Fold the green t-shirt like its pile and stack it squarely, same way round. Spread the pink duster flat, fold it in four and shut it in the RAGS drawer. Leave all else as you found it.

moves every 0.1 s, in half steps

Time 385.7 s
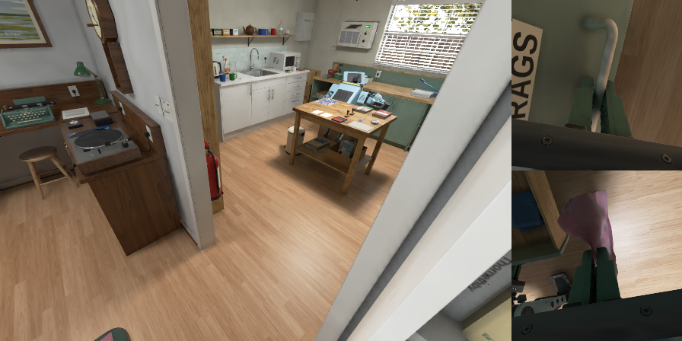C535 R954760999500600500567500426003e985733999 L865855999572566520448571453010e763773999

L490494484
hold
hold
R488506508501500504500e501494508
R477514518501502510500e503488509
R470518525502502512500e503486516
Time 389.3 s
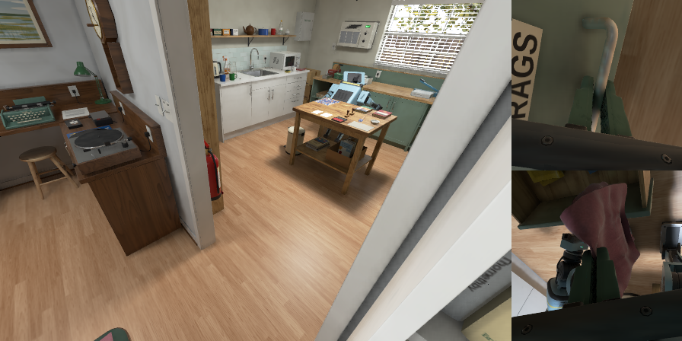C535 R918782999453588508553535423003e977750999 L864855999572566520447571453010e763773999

hold
hold
hold
hold
hold
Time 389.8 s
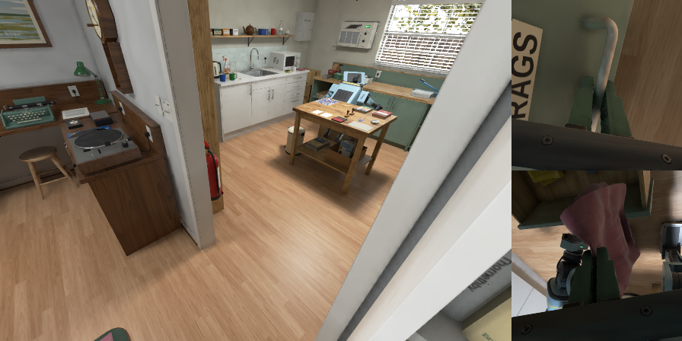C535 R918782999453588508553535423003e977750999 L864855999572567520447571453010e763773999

hold
hold
hold
hold
hold
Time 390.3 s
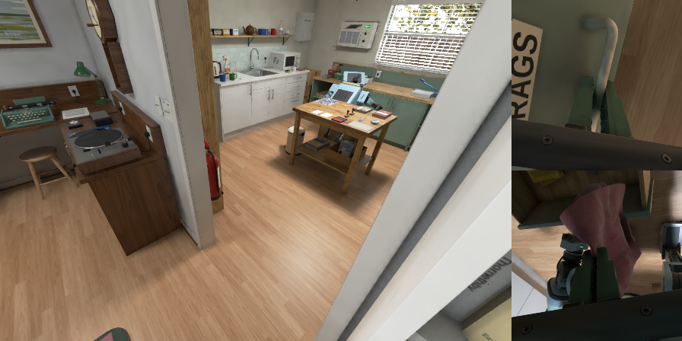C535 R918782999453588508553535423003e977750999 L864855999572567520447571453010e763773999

hold
hold
R503500509501500496500
R504502520499498490500
R506504523500498487500
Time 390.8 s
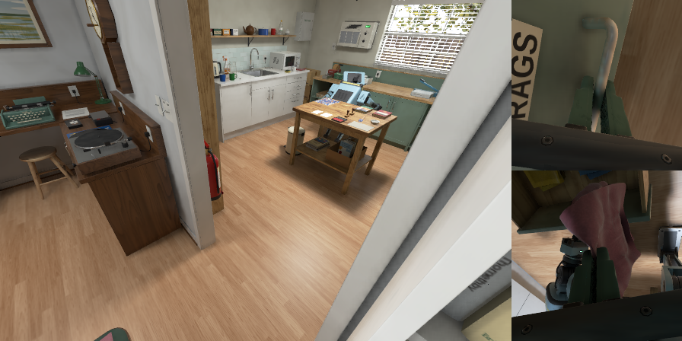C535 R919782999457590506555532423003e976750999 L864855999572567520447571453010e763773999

R506508525499498485500
R507510527499498485500
R505512528499498484500
R505516526500498481500
R505518526500498481500
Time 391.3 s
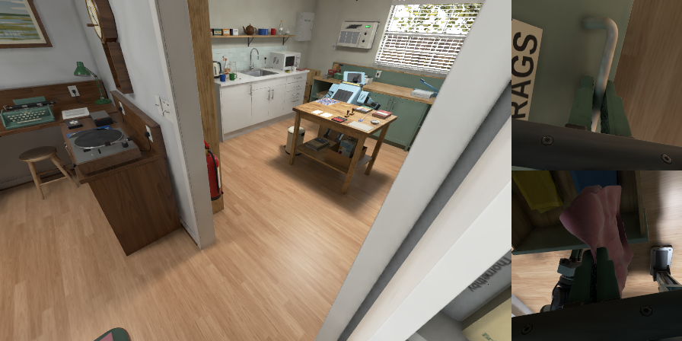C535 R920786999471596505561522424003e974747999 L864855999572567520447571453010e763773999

R504518524500496481500
R499520522498496482500
R498522518499498484500
R497526516499500484500
R496530514497500486500
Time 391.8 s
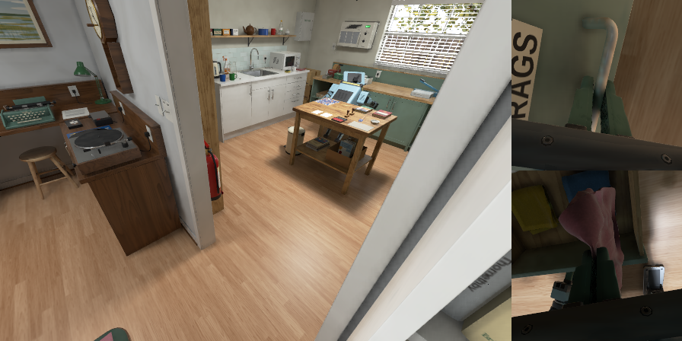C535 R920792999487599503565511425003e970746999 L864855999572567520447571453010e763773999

R496532512497500486500
R498534511497500486500
R498532511498498488500
R498532507499498490500
R497528505499500490500
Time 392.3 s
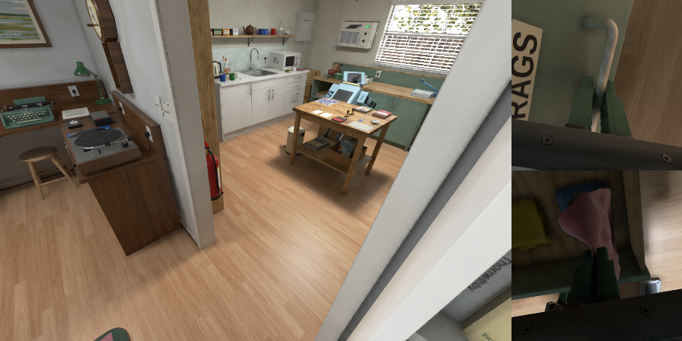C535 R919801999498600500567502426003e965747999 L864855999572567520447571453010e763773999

R499514503
R498504501
R500500500
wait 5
R502506499
R503514497499500498500
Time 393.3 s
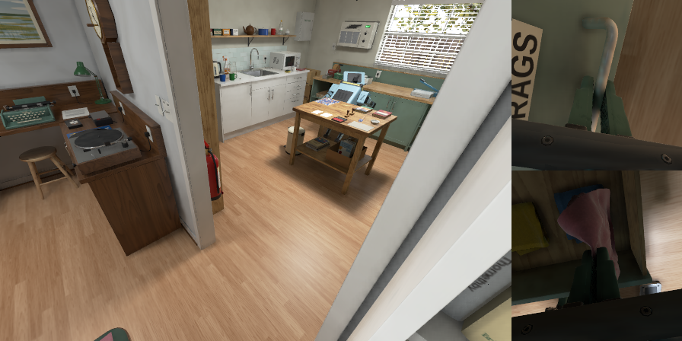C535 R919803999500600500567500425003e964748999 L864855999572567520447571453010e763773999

R503518495
R503520495
R505520496
R505522496
R504522494
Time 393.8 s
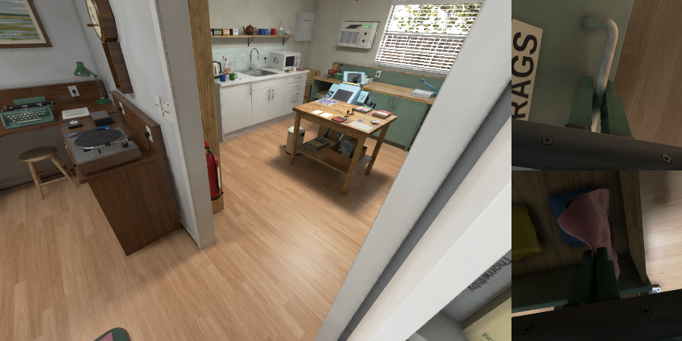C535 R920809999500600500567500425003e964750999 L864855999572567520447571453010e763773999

R504524494
R506524494
R506526494
R506526494
R508526491
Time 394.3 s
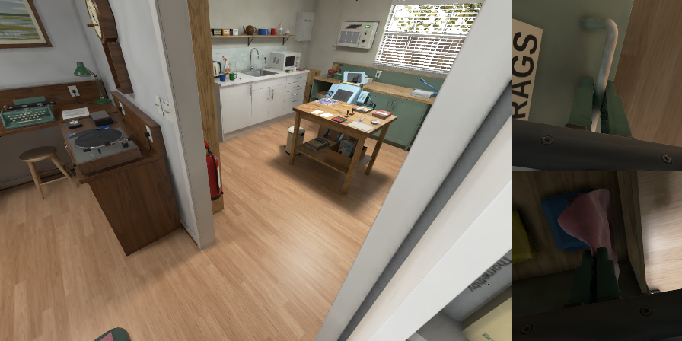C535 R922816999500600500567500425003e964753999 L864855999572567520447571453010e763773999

R508526491
R509526490
R511528488
R509528489
R508528491
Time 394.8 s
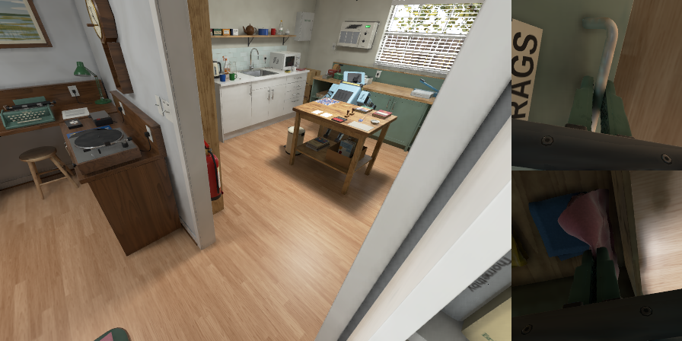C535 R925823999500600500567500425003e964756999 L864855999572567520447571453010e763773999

R504528494
R501530497
R500532500
R497530503
R496528506
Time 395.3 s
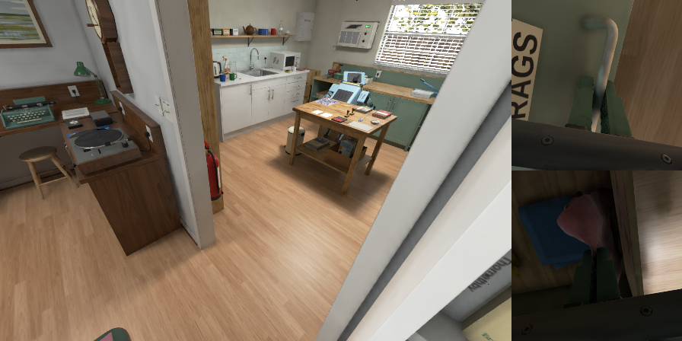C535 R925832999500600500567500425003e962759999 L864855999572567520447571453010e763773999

R489526512
R486524515503500501500
R483520518
R482520521
R480520522
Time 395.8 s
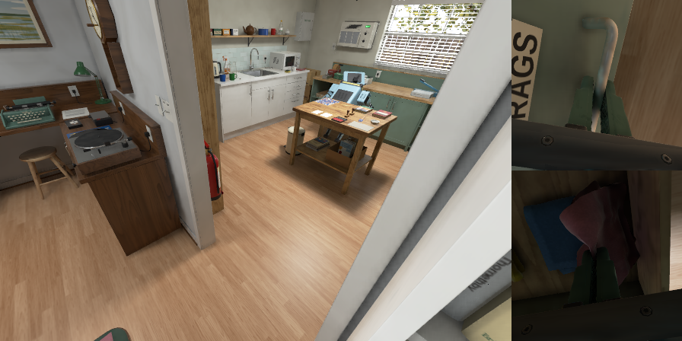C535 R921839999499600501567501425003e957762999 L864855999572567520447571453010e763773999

R481520519503500501500
R483520518
R485522518
R483522518503500501500
R484520516
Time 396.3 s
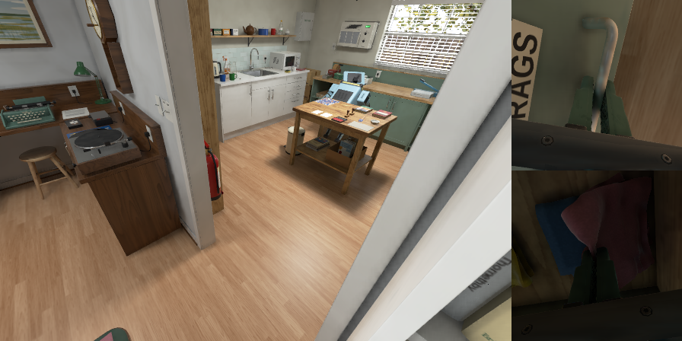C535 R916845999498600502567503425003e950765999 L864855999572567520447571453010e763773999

R486520515503500501500
R484520516
R486522515
R487520517503500501500
R486520515
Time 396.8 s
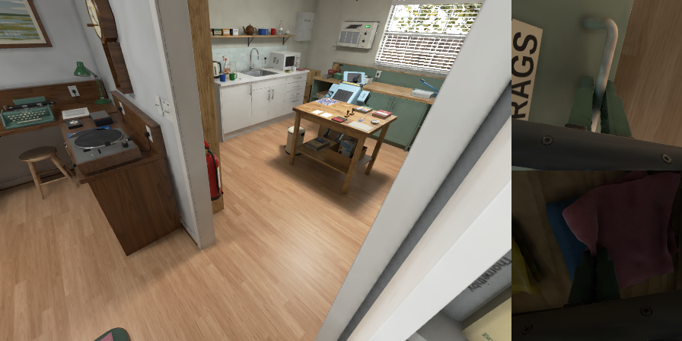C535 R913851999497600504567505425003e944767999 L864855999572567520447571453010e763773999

R486518515503500501500
R487516513
R487516513503500501500
R487516513
R489516512
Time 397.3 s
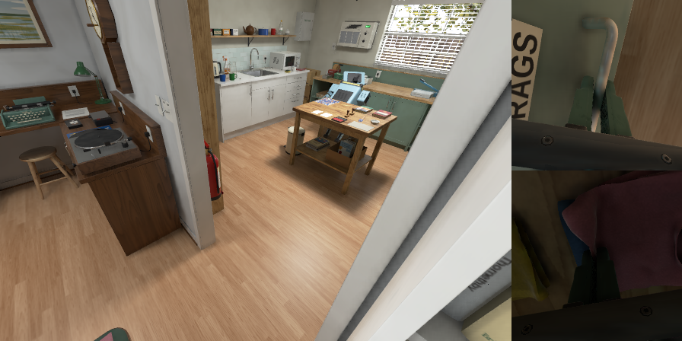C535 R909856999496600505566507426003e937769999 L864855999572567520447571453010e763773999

R489516512501500502500
R489514512
R491512511503500501500
R491512510
hold
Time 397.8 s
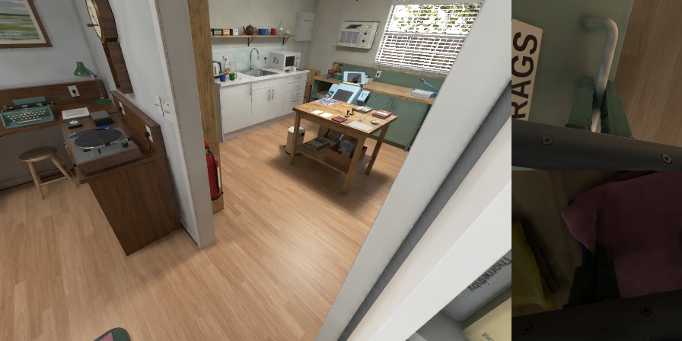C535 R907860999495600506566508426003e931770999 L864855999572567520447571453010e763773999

hold
hold
R499506503
R497512503501498502500
R496512501
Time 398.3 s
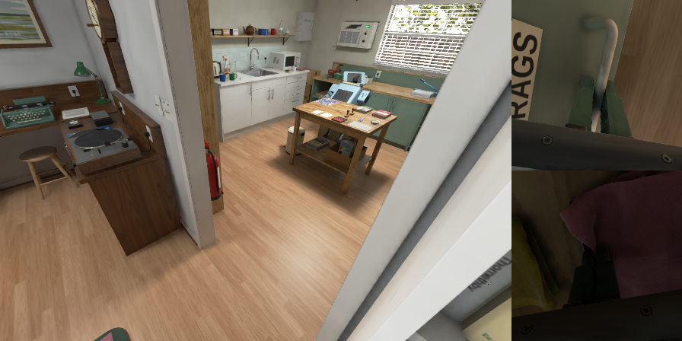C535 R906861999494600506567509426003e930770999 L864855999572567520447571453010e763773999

R499512503500500500500
R499510503
R499508503500500500510
R497506503500500500508
R495504504500500500508
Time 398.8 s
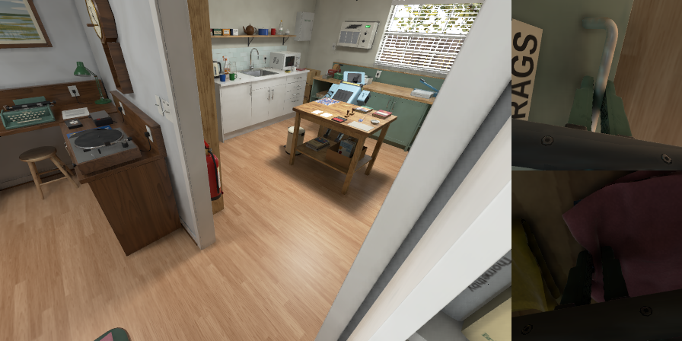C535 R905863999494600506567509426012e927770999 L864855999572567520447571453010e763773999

R493504504
R492504507500500500513
R494502506503500501500
R495502504503500501504
R495500504503500503500
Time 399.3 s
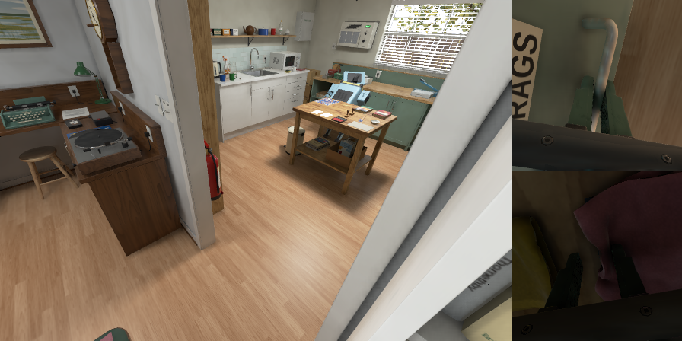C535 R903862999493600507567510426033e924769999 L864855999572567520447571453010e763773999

R497498503
R497494503
R494488502503500501500
R498478501
R500470500
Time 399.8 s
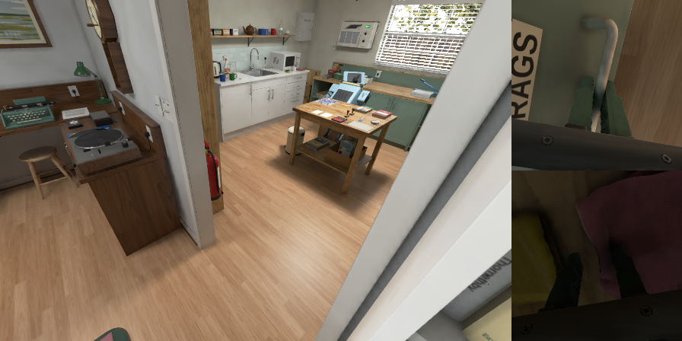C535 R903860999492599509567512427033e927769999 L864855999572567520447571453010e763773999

R502462499
R503460497
R501474497
R502492499
hold
hold
